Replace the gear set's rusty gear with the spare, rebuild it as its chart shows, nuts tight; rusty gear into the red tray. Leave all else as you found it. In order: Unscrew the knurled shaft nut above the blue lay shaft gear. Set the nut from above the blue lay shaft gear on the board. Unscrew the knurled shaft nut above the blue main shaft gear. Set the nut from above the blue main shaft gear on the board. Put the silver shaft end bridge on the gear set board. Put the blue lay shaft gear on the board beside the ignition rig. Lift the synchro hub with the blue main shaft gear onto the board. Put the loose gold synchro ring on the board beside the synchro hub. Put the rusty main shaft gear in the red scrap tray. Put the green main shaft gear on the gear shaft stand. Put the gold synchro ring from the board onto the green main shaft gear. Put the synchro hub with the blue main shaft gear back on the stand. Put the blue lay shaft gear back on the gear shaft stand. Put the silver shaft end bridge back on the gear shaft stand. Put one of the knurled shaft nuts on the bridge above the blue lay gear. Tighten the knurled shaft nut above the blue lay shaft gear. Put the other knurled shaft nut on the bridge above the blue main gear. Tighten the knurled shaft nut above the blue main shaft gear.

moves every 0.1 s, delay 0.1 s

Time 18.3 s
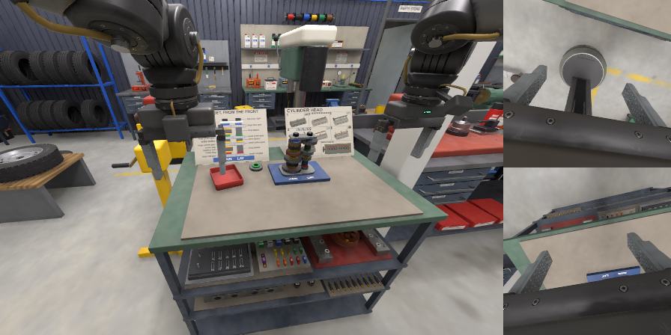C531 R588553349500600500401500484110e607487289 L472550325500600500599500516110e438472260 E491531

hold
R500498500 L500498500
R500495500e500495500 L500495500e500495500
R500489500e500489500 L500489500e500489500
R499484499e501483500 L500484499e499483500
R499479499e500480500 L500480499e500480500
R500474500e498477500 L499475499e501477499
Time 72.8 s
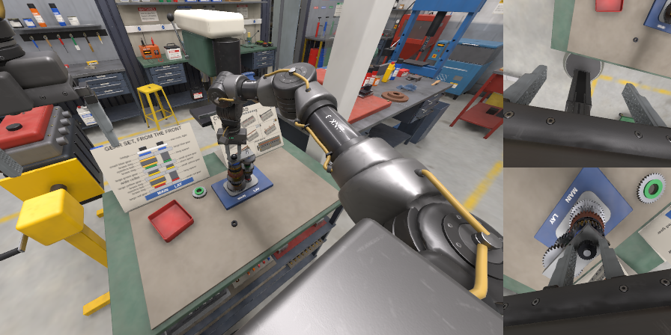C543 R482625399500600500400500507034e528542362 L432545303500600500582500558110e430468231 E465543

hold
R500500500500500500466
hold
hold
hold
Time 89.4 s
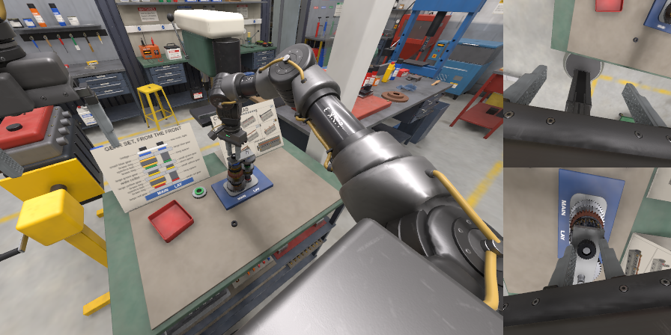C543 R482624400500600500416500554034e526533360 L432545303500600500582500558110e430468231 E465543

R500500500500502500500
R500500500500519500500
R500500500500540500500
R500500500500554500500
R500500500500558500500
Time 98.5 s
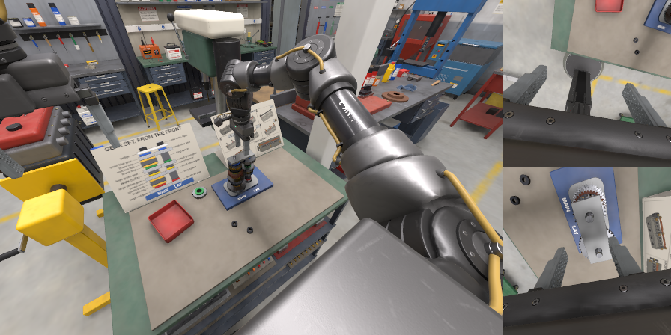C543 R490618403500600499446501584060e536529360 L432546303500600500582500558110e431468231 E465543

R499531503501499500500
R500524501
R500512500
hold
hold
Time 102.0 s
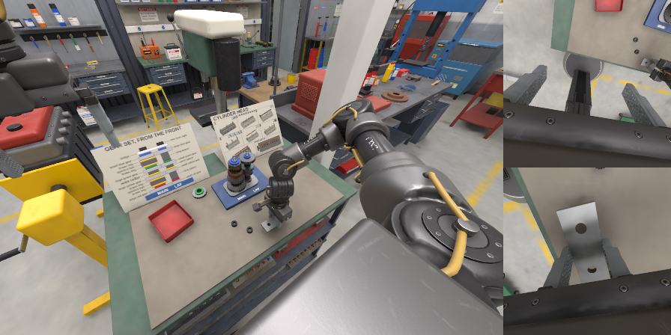C543 R526672350500600500444500583043e573564363 L432546303500600500582500558110e430468231 E465543

R500515500
R500508500
R499503500
hold
hold
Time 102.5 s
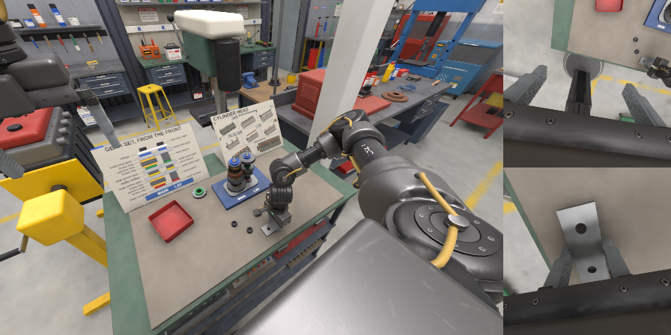C543 R525678350500600500444500583043e572570362 L432546303500600500582500558110e430468231 E465543

hold
R500500500500500500515
hold
hold
hold
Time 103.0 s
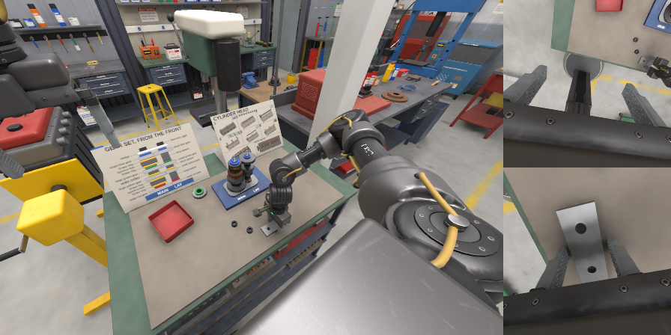C543 R525678350500600500444500583058e572570362 L432546303500600500582500558110e430468231 E465543

R500499499
R500491499500501500500
R500480500499504501500
R499464501498512504500
R498451502497522506500
R494447510497530509500
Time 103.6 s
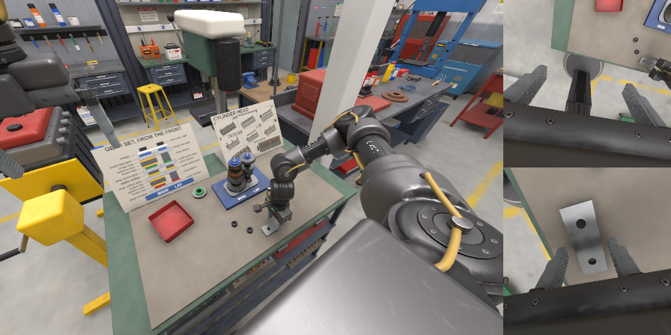C543 R525671350497600499450500587058e576566362 L432546303500600500582500558110e430468231 E465543

R489450522497536512483
R483454536498541514500e529479490
R478458546500544515500
R476457552502546515500
R477458551504545514500
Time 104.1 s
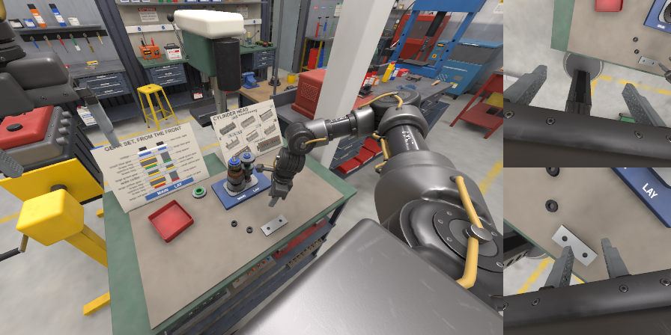C543 R519645363476597504513499599041e591554357 L432545303500600500582500558110e430468231 E465543

R477457552507543513500
R478459551508540511500
R478465549508533509500e475485510
R479474545507526506500
R479492541505515503500
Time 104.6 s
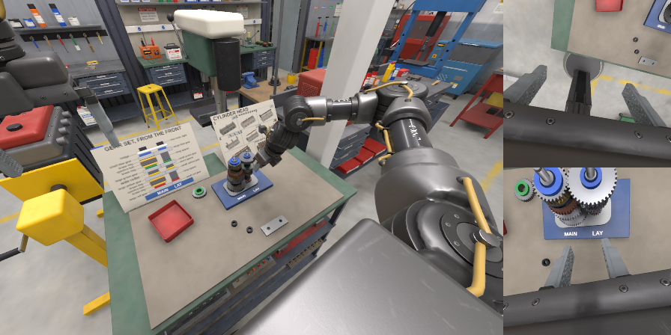C543 R507625389469589534575501566041e588548359 L432545303500600500582500558110e430468231 E465543

R478508537
R480517532
R484517526
R488514519
R490510513
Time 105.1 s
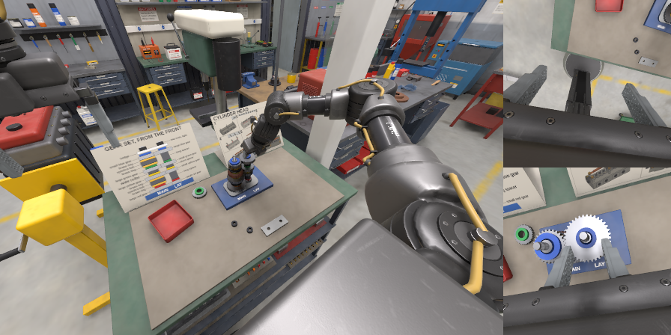C543 R497627406472587541583500556041e574549363 L432545303500600500582500558110e430468231 E465543

R494506507
hold
hold
hold
R500500500500500500460
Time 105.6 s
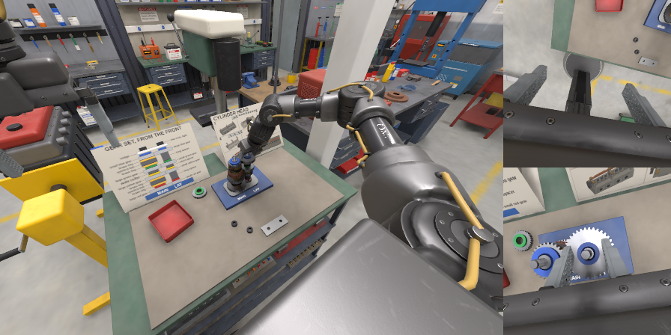C543 R495630410472586542583500556041e570551364 L432545303500600500582500558110e430468231 E465543

hold
hold
R500500499
hold
hold
R500499500
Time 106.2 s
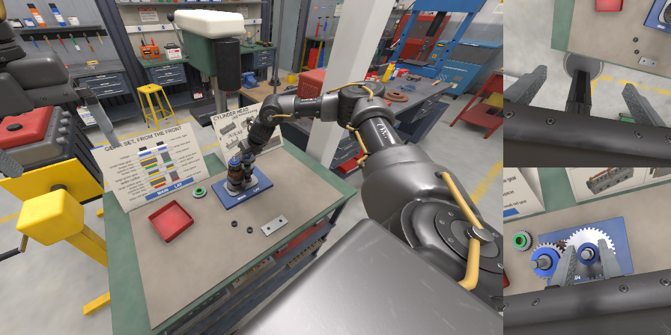C543 R495630410472586542583500556032e570551364 L432545303500600500582500558110e430468231 E465543

R500490500
R500479499
R500467499
R501460499e502478498
R505460498e504476497
R511466496e512481495
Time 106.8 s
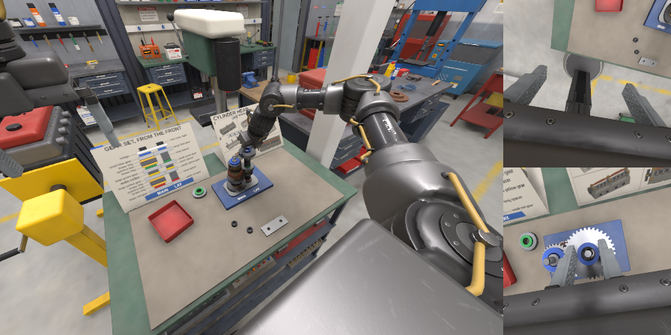C543 R495620410472587541583500556032e571546363 L432545303500600500582500558110e430468231 E465543

R526481492
R541494489
R556509487
R561520485
R556535485
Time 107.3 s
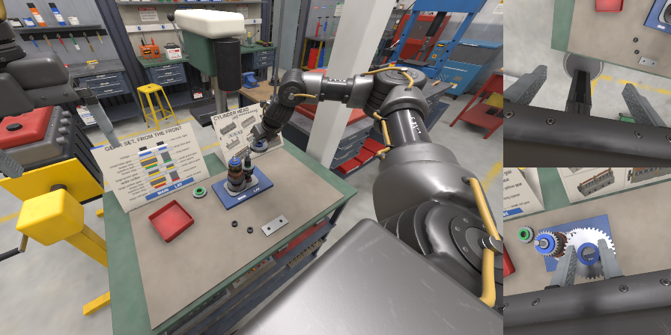C543 R511612406472586542583500556032e587543358 L432546303500600500582500558110e431468231 E465543

R548548486
R539555488
R537559489
R536558490
R538559490e516515487
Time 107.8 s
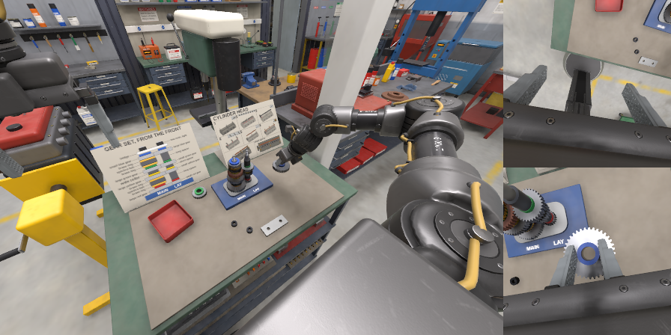C543 R534636400472586542583500556032e607555348 L432545303500600500582500558110e430468231 E465543

R532559491
R522557493
R512549495
R502535498
R498522499
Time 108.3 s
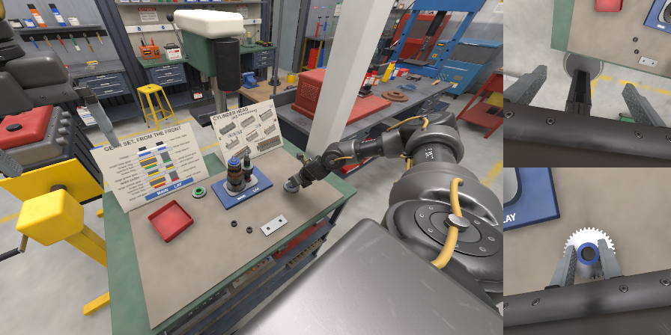C543 R548666397472586541583500556032e609564345 L432545303500600500582500558110e430468231 E465543

R498513499
R501505499
hold
R500500499
hold
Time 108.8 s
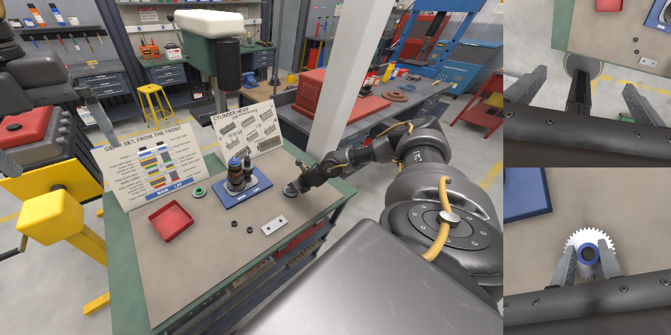C543 R548673397472586542583500556032e607567347 L432545303500600500582500558110e430468231 E465543

hold
R500501500500500500514
hold
hold
hold
